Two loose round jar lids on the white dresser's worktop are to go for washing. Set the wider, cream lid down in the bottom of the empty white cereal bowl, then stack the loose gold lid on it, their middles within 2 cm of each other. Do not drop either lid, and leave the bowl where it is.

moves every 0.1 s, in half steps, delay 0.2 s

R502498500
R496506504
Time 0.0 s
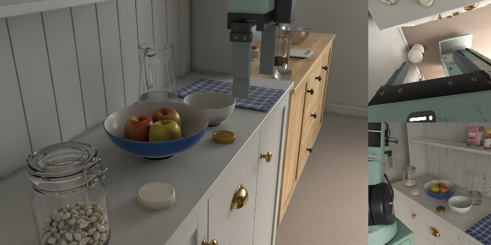C523 R523541380500600500545500589110e589459429

R487518509500500500496
R473538521
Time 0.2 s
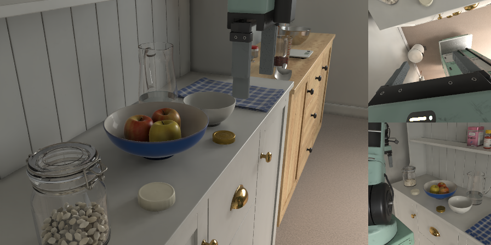C523 R523541380500600500545500589110e589459429

R458554530500500500490
R446568539
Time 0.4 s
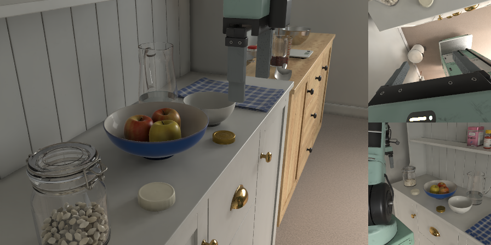C523 R521543381500600500545500589110e588460429

R442574543500500500494
R440578543
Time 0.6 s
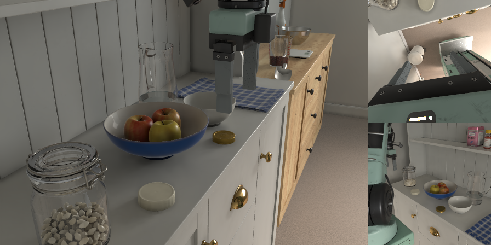C523 R516549384500600500545500589100e585463429

R440578543
R439580545
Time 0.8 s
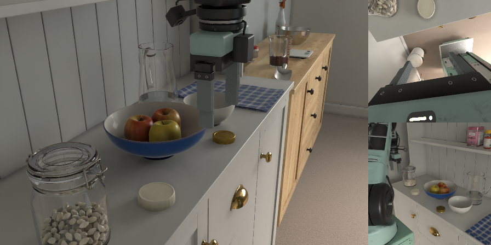C523 R510557389501600500545500589094e580468430

R440578543
R440580543
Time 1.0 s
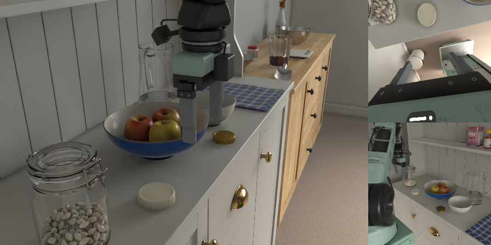C523 R504565393501600500545500590094e575475431

R442582541
R446582541
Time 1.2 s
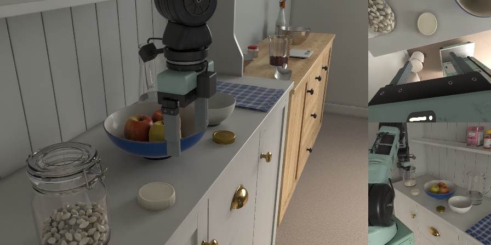C523 R498573397501600500545500590094e570482432

R450578535
R460568528
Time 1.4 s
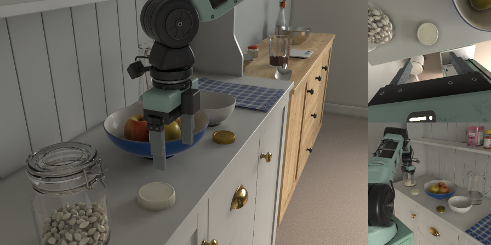C523 R492582402501600500545500590094e565491434

R475554519
R488534507
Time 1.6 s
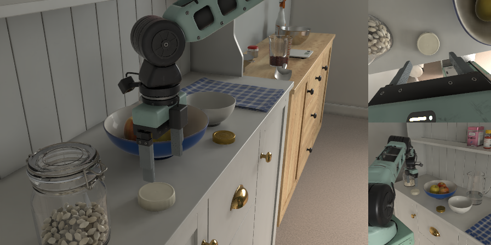C523 R486590405501600500545500589094e562501435

R496520504
R500508500
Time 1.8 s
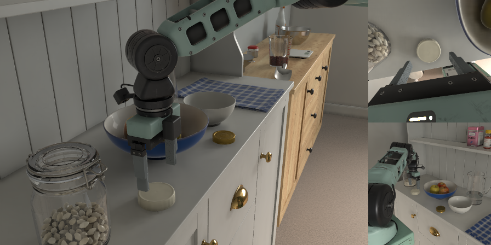C523 R484595407501600500545500590094e560509435

hold
hold
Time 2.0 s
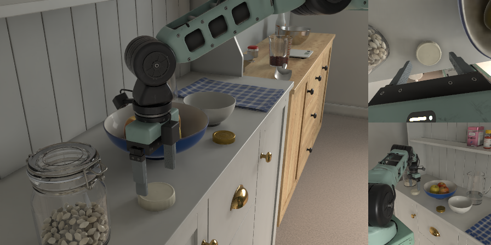C523 R484597407501600500545500590094e560512435

hold
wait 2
R502496498
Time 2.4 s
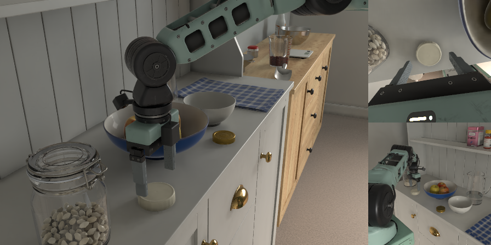C523 R484597407500600500545500589094e560512435

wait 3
R502514500
R500532498
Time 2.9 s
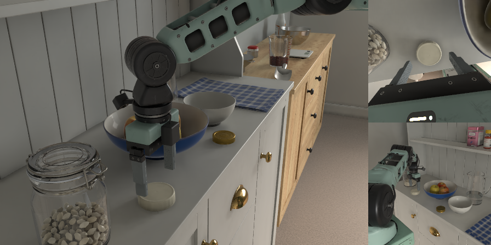C523 R484597407500600500545500590094e560512435

R500540498
R500532498
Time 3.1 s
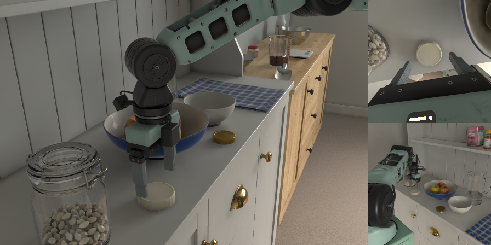C523 R484599407500600500545500589094e560512435

R500518500500500502500
hold
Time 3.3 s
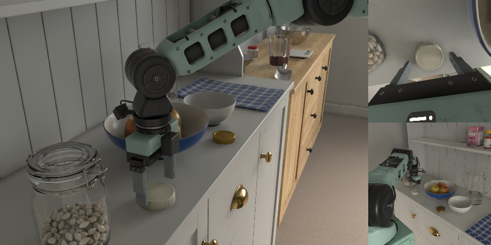C523 R483603407500600500545500589094e559517435

hold
R502496500500500500474
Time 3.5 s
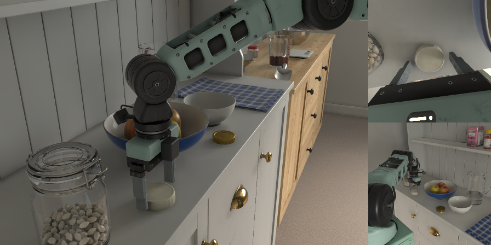C523 R483605407500600500545500589094e559519435

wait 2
R502498498
hold
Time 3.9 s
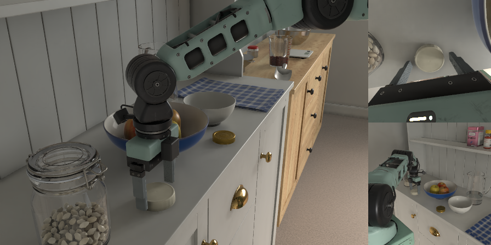C523 R483604407500600500545500589094e559518435

hold
hold
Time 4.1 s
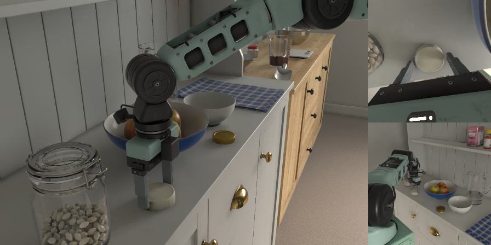C523 R483604407500600500545500589072e559518435

hold
R502480500
R504460502
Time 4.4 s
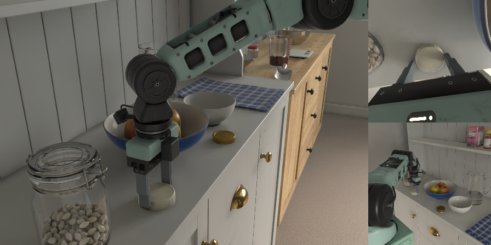C523 R483604407500600500545500589072e559518435

R504428508
R507408516
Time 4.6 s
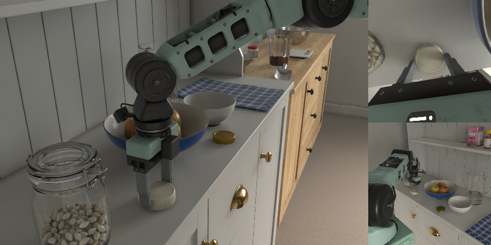C523 R483602407500600500545500590072e559518435

R512394533500502500500
R519398549
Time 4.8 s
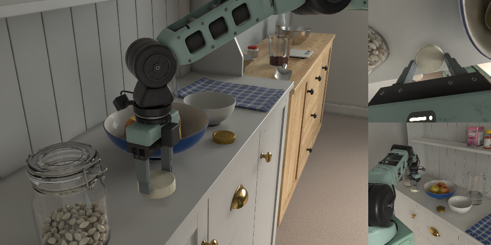C523 R483595408500600500545500590072e560512435

R526412570500502500500
R531428584500502498500
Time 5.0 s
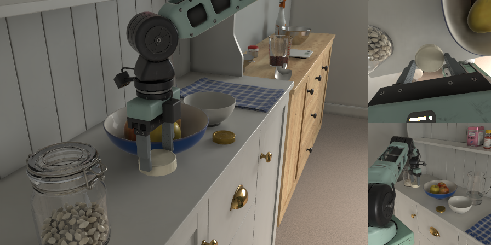C523 R485585412499600500545500589072e561502437

R535450598
R536466604500504500500
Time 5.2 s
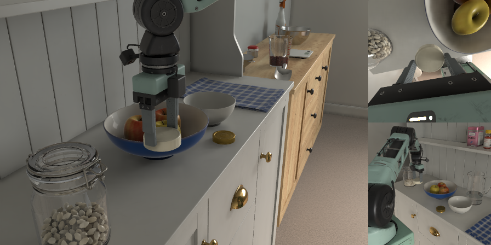C523 R487576419499600500546501589072e563490442

R538484608
R536494608
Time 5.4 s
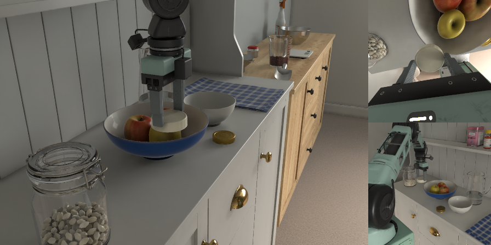C523 R491572429500600500546500589072e566482448

R538502610502502498500e518464565
R538504610
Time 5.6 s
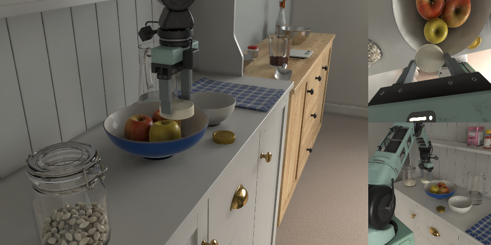C523 R494571440499600500547501588072e569475454

R538506610500504500500
R538506610
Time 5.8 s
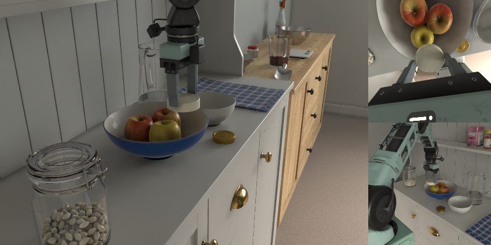C523 R498571451500600500548500588072e571471460

R538508610
R538508610500502500500
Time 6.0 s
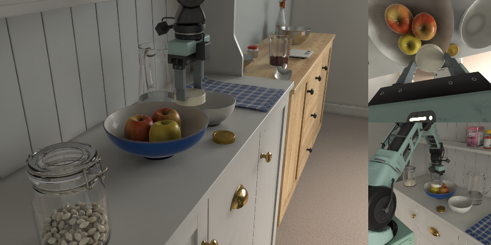C523 R502572462500600500549500587072e573468467

R538512608
R538516608502502500500
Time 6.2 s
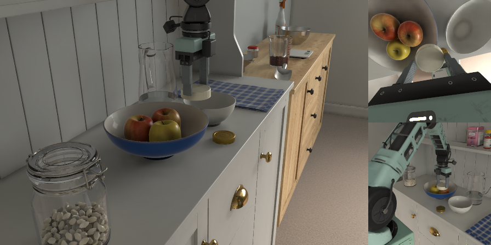C523 R505573473500600500549501587072e575466473

R534524602
R531532592
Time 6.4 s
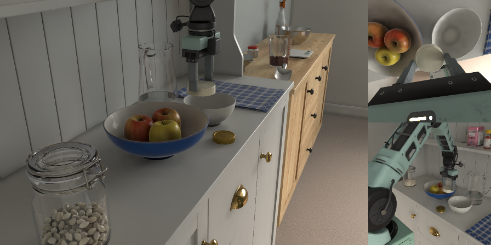C523 R509575485499600499550501587072e577465479

R526538570
R516536545
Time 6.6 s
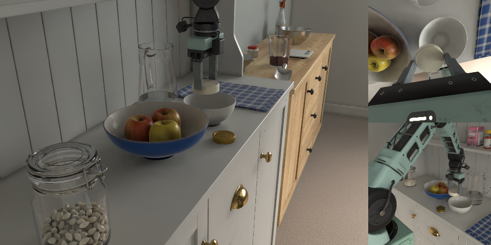C523 R512577495499600500550500586072e578465484

R507526518
R504516506
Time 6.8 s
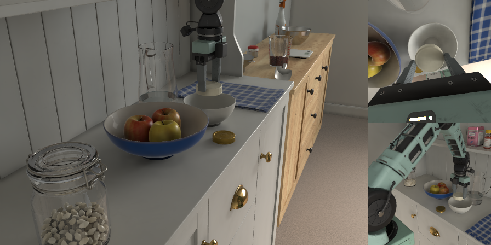C523 R514581502500600500550500586072e578466489

R502506498500500500500
hold
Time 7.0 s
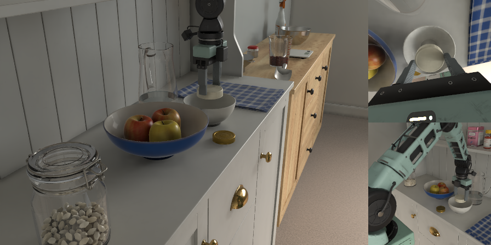C523 R515584503500600500550500586072e578468490

hold
R502498498
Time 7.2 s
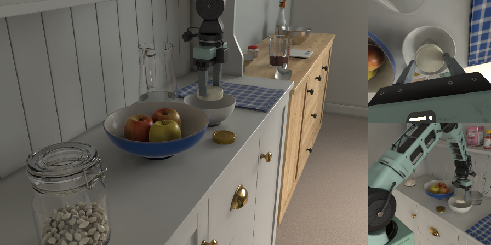C523 R515585503500600500550500586072e577469491

hold
R502508498
R500524498
R500544496
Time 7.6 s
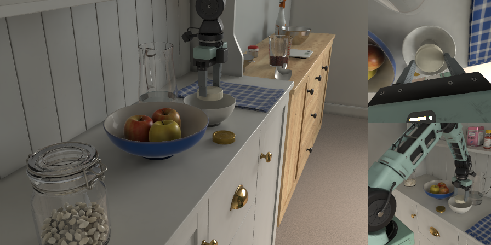C523 R515585503500600500550500586072e577469491

R500560496
R500562498
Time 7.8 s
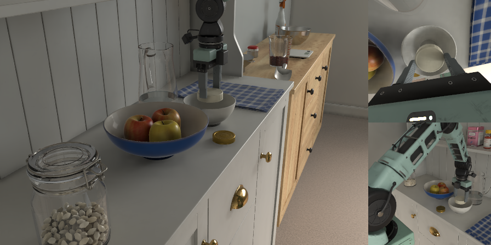C523 R515587503500600500550500586072e576470491

R500550500
R502530500
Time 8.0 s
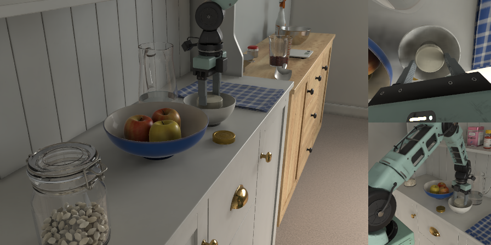C523 R515593503500600500550500586072e574474491

R502518498
R502508498
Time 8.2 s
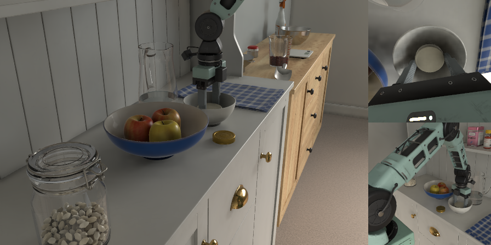C523 R515599503500600500550500586072e572478492

hold
hold
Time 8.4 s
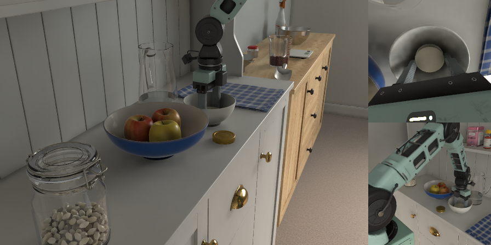C523 R515601503500600500550500586072e571479492

R502500498500500500510
R502500498500500500507
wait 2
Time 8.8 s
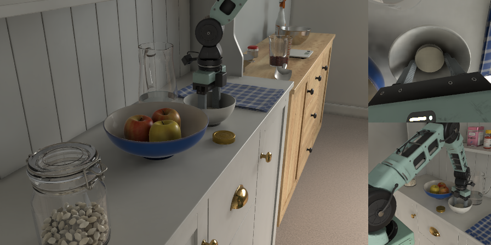C523 R515601503500600500550500586072e571479492

hold
hold
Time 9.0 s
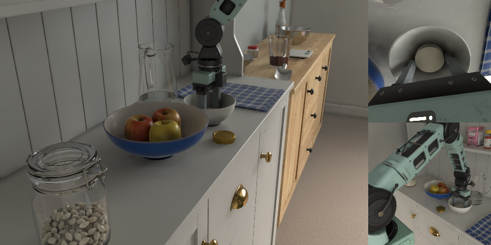C523 R515601503500600500550500586082e571479492

hold
hold
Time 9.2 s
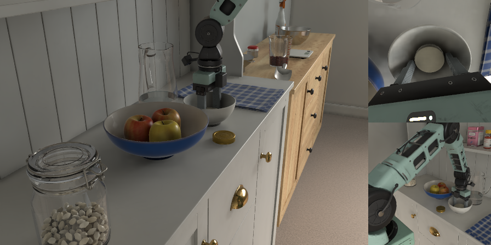C523 R515602503500600500550500586079e571479492

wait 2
R502482498
R502462496
R503436490
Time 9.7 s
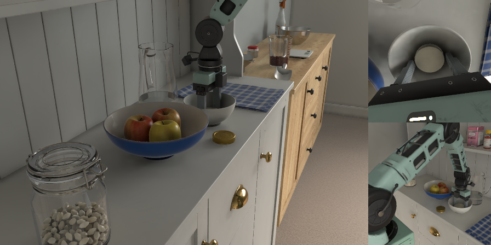C523 R515602503500600500550500586079e571479492

R507420480500500500497
R512412461
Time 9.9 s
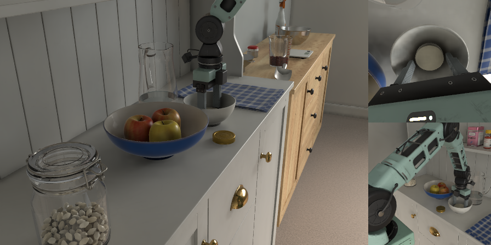C523 R515598503500600500550500586079e572477491

R517418439
R525444417
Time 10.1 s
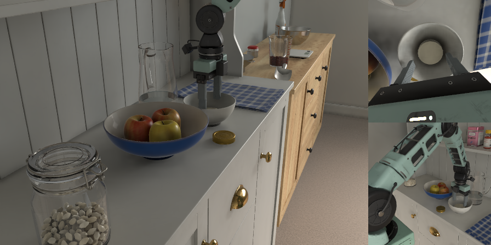C523 R515591501500600500550500586079e575472490

R527476405
R527514405
